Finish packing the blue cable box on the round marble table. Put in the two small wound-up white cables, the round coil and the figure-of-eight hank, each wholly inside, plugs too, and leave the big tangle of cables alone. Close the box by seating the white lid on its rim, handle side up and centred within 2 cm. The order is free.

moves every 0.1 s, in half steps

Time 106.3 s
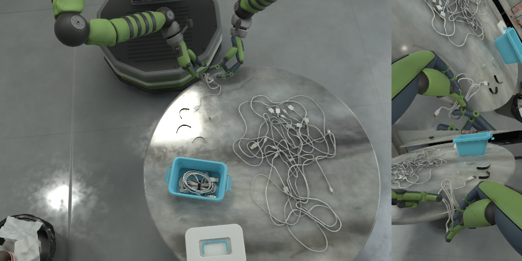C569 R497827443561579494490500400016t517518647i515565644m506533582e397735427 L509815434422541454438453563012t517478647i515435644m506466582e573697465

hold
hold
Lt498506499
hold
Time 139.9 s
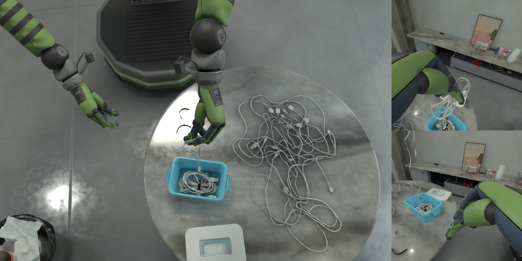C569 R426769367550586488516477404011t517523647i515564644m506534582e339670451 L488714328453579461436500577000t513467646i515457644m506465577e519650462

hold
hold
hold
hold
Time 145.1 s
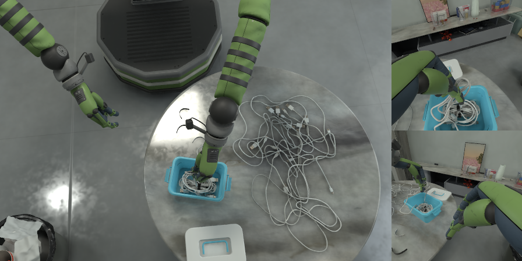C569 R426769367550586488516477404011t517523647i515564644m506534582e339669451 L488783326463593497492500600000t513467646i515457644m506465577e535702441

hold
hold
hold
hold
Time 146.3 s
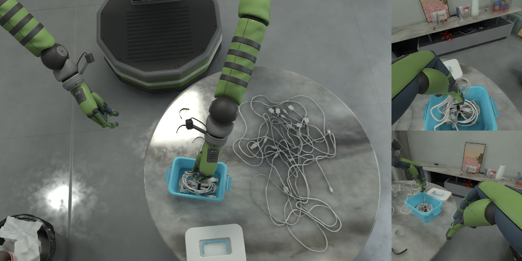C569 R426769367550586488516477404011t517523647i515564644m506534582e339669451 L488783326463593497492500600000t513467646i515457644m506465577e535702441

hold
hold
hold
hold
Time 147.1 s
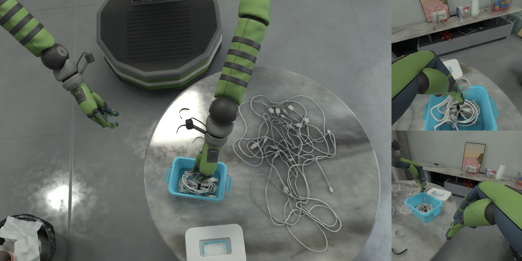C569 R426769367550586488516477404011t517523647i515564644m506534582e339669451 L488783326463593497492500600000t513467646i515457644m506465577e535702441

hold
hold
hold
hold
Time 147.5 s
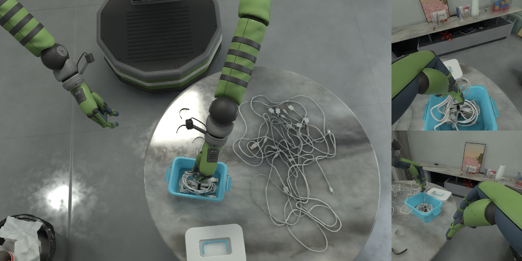C569 R426769367550586488516477404011t517523647i515564644m506534582e339669451 L488783326463593497492500600000t513467646i515457644m506465577e535702441

hold
hold
hold
hold
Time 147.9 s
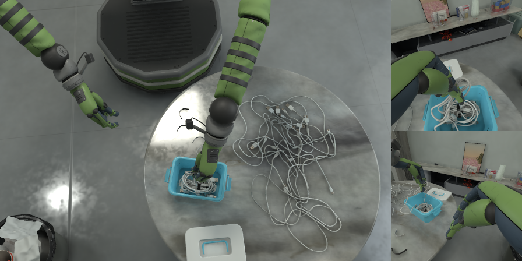C569 R426769367550586488516477404011t517523647i515564644m506534582e339669451 L488783326463593497492500600000t513467646i515457644m506465577e535702441

hold
hold
hold
hold
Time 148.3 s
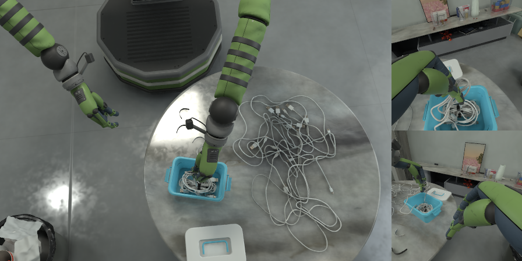C569 R426769367550586488516477404011t517523647i515564644m506534582e339669451 L488783326463593497492500600000t513467646i515457644m506465577e535702441

hold
hold
hold
hold
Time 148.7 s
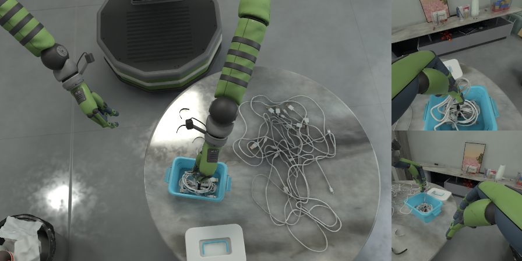C569 R426769367550586488516477404011t517523647i515564644m506534582e339669451 L488783326463593497492500600000t513467646i515457644m506465577e535702441

hold
hold
hold
hold
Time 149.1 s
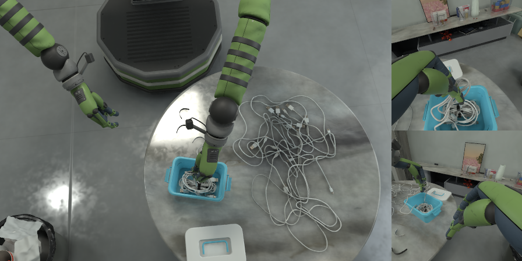C569 R426769367550586488516477404011t517523647i515564644m506534582e339669451 L488783326463593497492500600000t513467646i515457644m506465577e535702441

hold
hold
hold
hold
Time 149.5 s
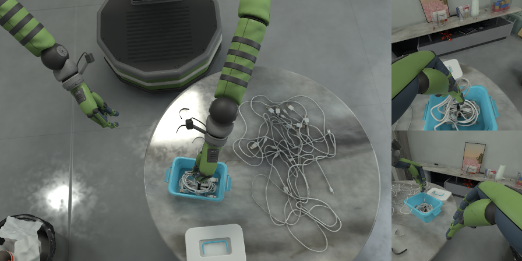C569 R426769367550586488516477404011t517523647i515564644m506534582e339669451 L488783326463593497492500600000t513467646i515457644m506465577e535702441

hold
hold
hold
hold
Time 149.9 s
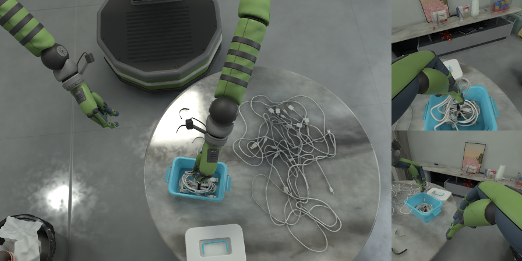C569 R426769367550586488516477404011t517523647i515564644m506534582e339669451 L488783326463593497492500600000t513467646i515457644m506465577e535702441

hold
hold
hold
hold
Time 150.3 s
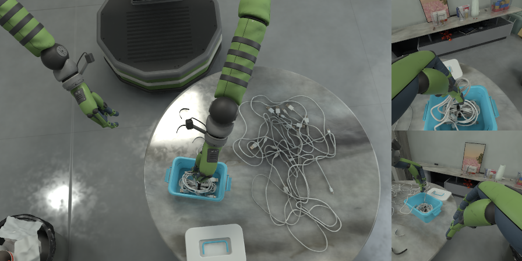C569 R426769367550586488516477404011t517523647i515564644m506534582e339669451 L488783326463593497492500600000t513467646i515457644m506465577e535702441

hold
hold
hold
hold
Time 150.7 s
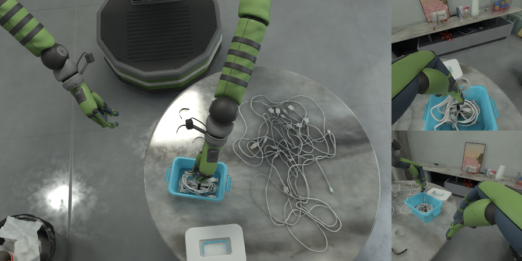C569 R426769367550586488516477404011t517523647i515564644m506534582e339669451 L488783326463593497492500600000t513467646i515457644m506465577e535702441

hold
hold
hold
hold
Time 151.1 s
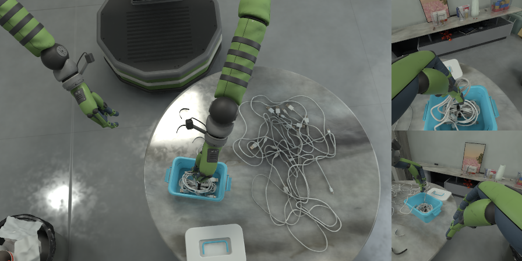C569 R426769367550586488516477404011t517523647i515564644m506534582e339669451 L488783326463593497492500600000t513467646i515457644m506465577e535702441

hold
hold
hold
hold
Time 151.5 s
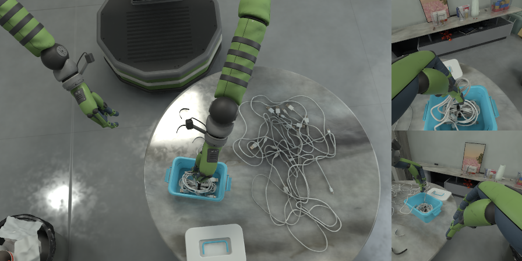C569 R426769367550586488516477404011t517523647i515564644m506534582e339669451 L488783326463593497492500600000t513467646i515457644m506465577e535702441

hold
hold
hold
hold
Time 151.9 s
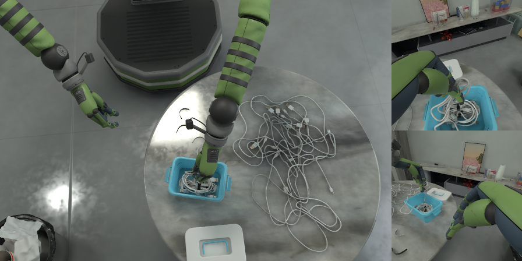C569 R426769367550586488516477404011t517523647i515564644m506534582e339669451 L488783326463593497492500600000t513467646i515457644m506465577e535702441

hold
hold
hold
hold
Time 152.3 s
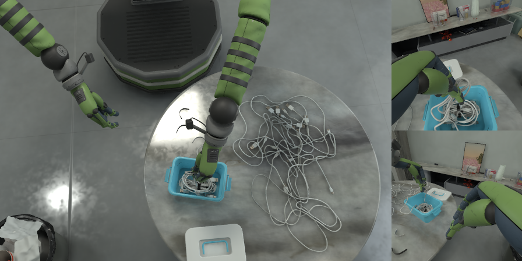C569 R426769367550586488516477404011t517523647i515564644m506534582e339669451 L488783326463593497492500600000t513467646i515457644m506465577e535702441

hold
hold
hold
hold
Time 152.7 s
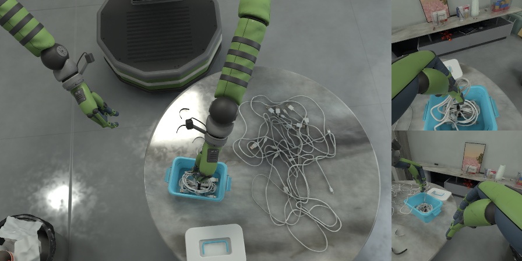C569 R426769367550586488516477404011t517523647i515564644m506534582e339669451 L488783326463593497492500600000t513467646i515457644m506465577e535702441

L496508498498506494500
L494518494494512488500
L488532488492518482500
L486540486490522476500
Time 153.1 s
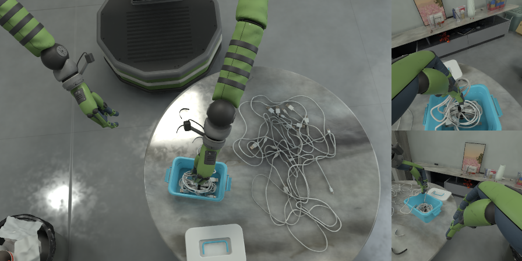C569 R426769367550586488516477404011t517523647i515564644m506534582e339669451 L488787325468595497499503600000t513467646i515457644m506465577e533704440

L486548486490524476500
L488548486490522476500
L492548490490518480500
L492546494492514484500
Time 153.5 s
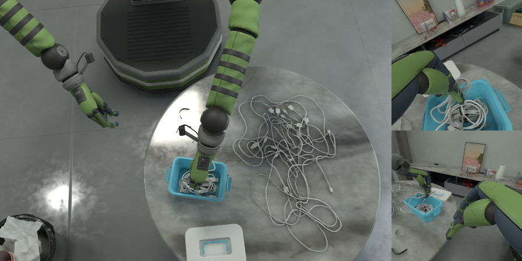C569 R426769367550586488516477404011t517523647i515564644m506534582e339669451 L486795322480598495511508599000t513467646i515457644m506465577e528711438

L496544500494510488500
L498544502496506492500
L500542504498504494500e484526494
L500542506500504494500
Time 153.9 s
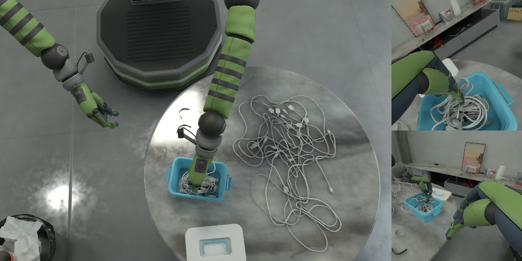C569 R426769367550586488516477404011t517523647i515564644m506534582e339669451 L486802322484599494515509598000t513467646i515457644m506465577e526716437

L500540504500504494500
L502540506500504494500
L502540506
L502536506498502496500
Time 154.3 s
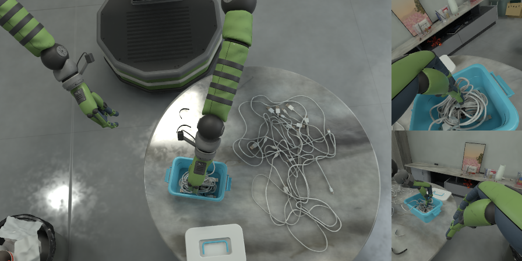C569 R426769367550586488516477404011t517523647i515564644m506534582e339669450 L486809323487599494517508598000t513467646i515457644m506465577e524720436

L502526504
hold
hold
hold
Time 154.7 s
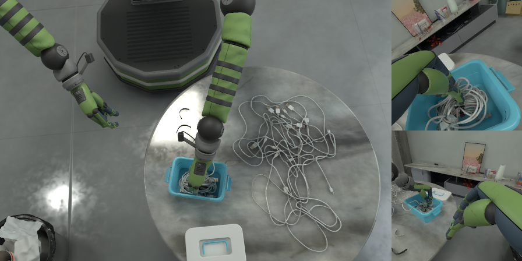C569 R426769367550586488516477404011t517523647i515564644m506534582e339669450 L487811323488599493518509598000t513467646i515457644m506465577e524722436

hold
hold
hold
hold
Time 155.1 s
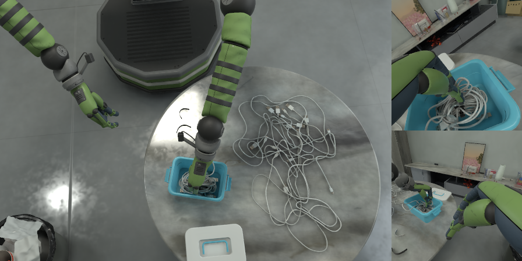C569 R426769367550586488516477404011t517523647i515564644m506534582e339669450 L487812323488599493518509598000t513467646i515457644m506465577e524722436

hold
hold
hold
hold
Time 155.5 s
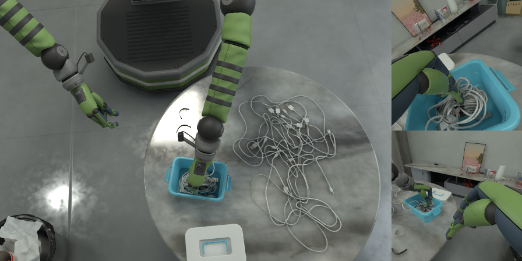C569 R426769367550586488516477404011t517523647i515564644m506534582e339669450 L487812323488599493518509598000t513467646i515457644m506465577e524722436

hold
hold
hold
hold
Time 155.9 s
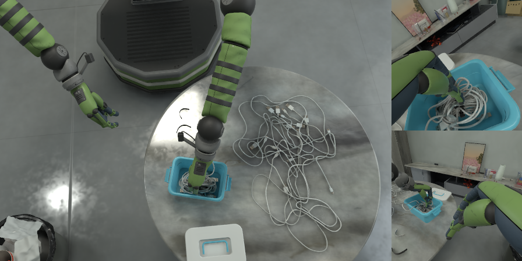C569 R426769367550586488516477404011t517523647i515564644m506534582e339669450 L487812323488599493518509598000t513467646i515457644m506465577e524722436

hold
hold
hold
hold
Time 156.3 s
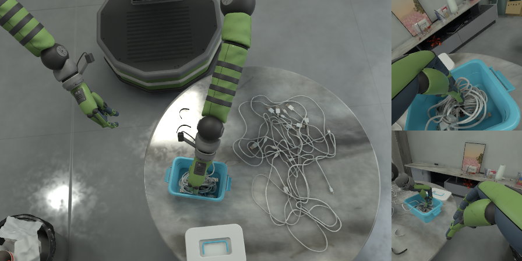C569 R426769367550586488516477404011t517523647i515564644m506534582e339669450 L487812323488599493518509598000t513467646i515457644m506465577e524722436

hold
hold
hold
hold
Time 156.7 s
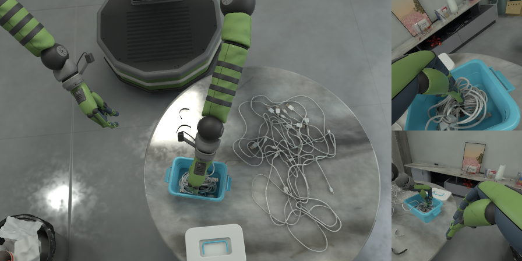C569 R426769367550586488516477404011t517523647i515564644m506534582e339669450 L487812323488599493518509598000t513467646i515457644m506465577e524722436

hold
hold
hold
hold
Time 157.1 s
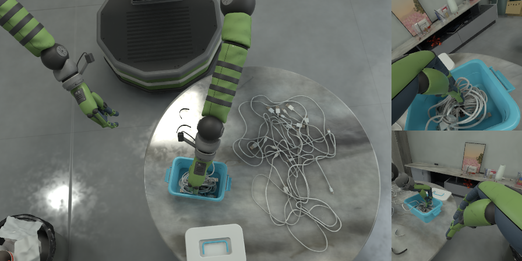C569 R426769367550586488516477404011t517523647i515564644m506534582e339669450 L487812323488599493518509598000t513467646i515457644m506465577e524722436

hold
hold
hold
hold
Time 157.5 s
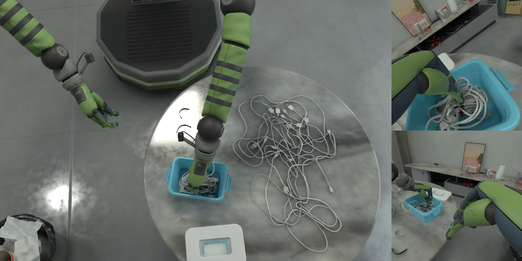C569 R426769367550586488516477404011t517523647i515564644m506534582e339669450 L487812323488599493518509598000t513467646i515457644m506465577e524722436

hold
hold
hold
hold
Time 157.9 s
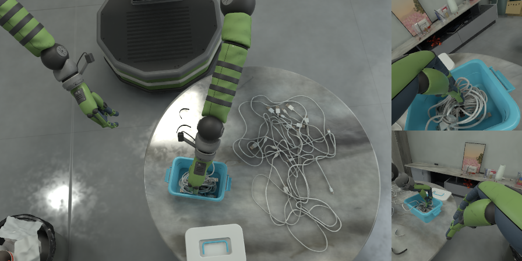C569 R426769367550586488516477404011t517523647i515564644m506534582e339669450 L487812323488599493518509598000t513467646i515457644m506465577e524722436

hold
hold
hold
hold
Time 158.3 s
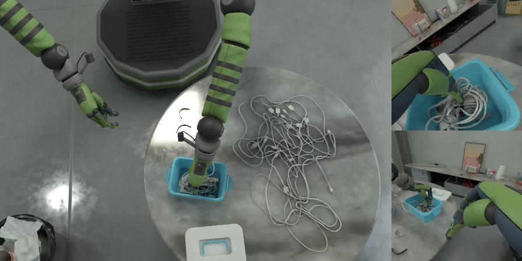C569 R426769367550586488516477404011t517523647i515564644m506534582e339669450 L487812323488599493518509598000t513467646i515457644m506465577e524722436

hold
hold
hold
hold
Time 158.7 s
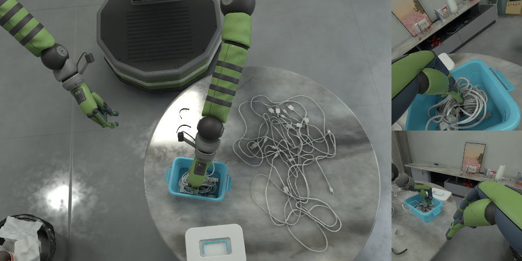C569 R426769367550586488516477404011t517523647i515564644m506534582e339669450 L487812323488599493518509598000t513467646i515457644m506465577e524722436

hold
hold
hold
hold
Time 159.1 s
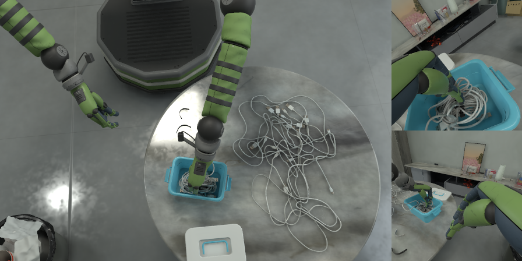C569 R426769367550586488516477404011t517523647i515564644m506534582e339669450 L487812323488599493518509598000t513467646i515457644m506465577e524722436

hold
hold
hold
hold
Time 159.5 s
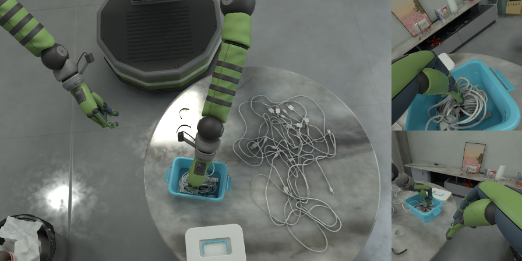C569 R426769367550586488516477404011t517523647i515564644m506534582e339669450 L487812323488599493518509598000t513467646i515457644m506465577e524722436

L500498504t504468494i505527483m500500497
L500498506t503481498i503514491m500501498
L500498506t502502501i500493498m500501502
L500498506t501513500i499482500m501501504
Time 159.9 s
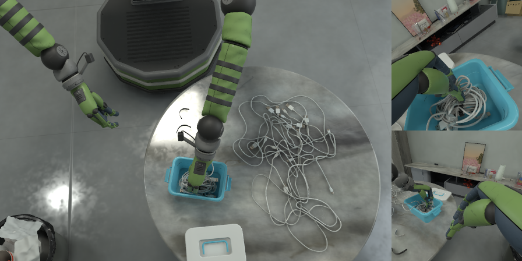C569 R426769367550586488516477404011t517523647i515564644m506534582e339669450 L487812323488599493518509598000t516466647i517453642m506466578e524721436

Lt499517500i498481500m501500503
Lt498515499i498485501m500500502
Lt498506500i499495501
Lt499503500
